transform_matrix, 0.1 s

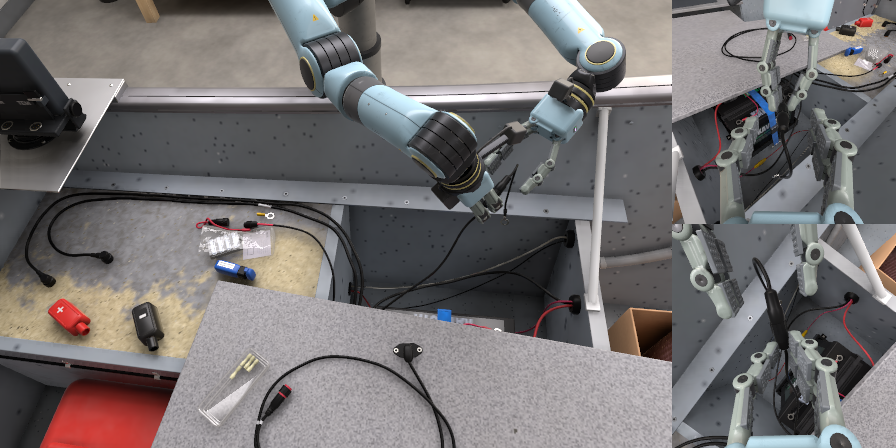R 655 -235 122, 6 43 -90, 99 -11 2, 11. L 649 -177 147, 7 -89 -46, -100 -8 0, 56. Camera 928 -654 792, -50 26 -83, 59 80 -11
right matrix: 0.089 0.994 0.065 0.655 0.898 -0.108 0.427 -0.235 0.432 0.020 -0.902 0.122; gripper: 0.011
left matrix: 0.040 -0.997 0.072 0.649 -0.455 -0.082 -0.887 -0.177 0.890 0.002 -0.456 0.147; gripper: 0.056

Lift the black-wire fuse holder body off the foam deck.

right matrix: 0.088 0.994 0.065 0.654 0.898 -0.108 0.427 -0.235 0.432 0.021 -0.902 0.123; gripper: 0.000
left matrix: 0.040 -0.997 0.072 0.649 -0.454 -0.082 -0.887 -0.177 0.890 0.002 -0.456 0.147
